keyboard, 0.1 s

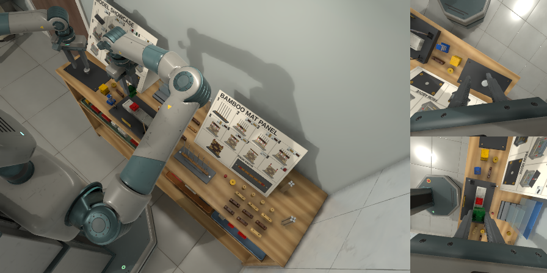R -234 923 670, 1 100 -2, 61 1 79, 33. L -498 1006 848, 0 100 -1, -100 0 0, 44. Base. Camera 1141, 8 89 44, 100 -9 0

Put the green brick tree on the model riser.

R> a6 f22 w6 x3
